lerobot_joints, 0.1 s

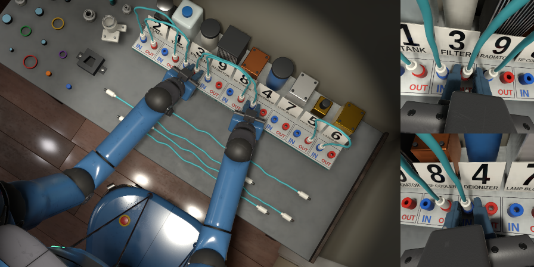R joints -15 8 80 -3 -40 5, 630 -80 60, 72 15 -67, 20 -98 0, 23. L joints -10 7 81 -4 -42 5, 636 129 63, 73 -8 -68, -11 -99 0, 23. Torso joints 731. Base. Camera 274 -115 1497, 14 9 -99, 52 -86 0
{"right_j1.pos": -14.7, "right_j2.pos": 7.7, "right_j3.pos": 79.9, "right_j4.pos": -3.3, "right_j5.pos": -39.9, "right_j6.pos": 4.6, "right_grip.pos": 24, "left_j1.pos": -9.9, "left_j2.pos": 7.5, "left_j3.pos": 81.1, "left_j4.pos": -3.9, "left_j5.pos": -41.8, "left_j6.pos": 5.1, "left_grip.pos": 24, "t1.pos": 730.8, "forward.pos": 0.0, "left.pos": 0.0, "turn_left.pos": 0.0}

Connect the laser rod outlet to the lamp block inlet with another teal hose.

{"right_j1.pos": -14.6, "right_j2.pos": 7.2, "right_j3.pos": 81.0, "right_j4.pos": -3.3, "right_j5.pos": -40.5, "right_j6.pos": 4.5, "right_grip.pos": 31, "left_j1.pos": -9.9, "left_j2.pos": 6.8, "left_j3.pos": 82.2, "left_j4.pos": -3.9, "left_j5.pos": -42.2, "left_j6.pos": 5.0, "left_grip.pos": 24, "t1.pos": 730.7, "forward.pos": 0.0, "left.pos": 0.1, "turn_left.pos": 0.0}
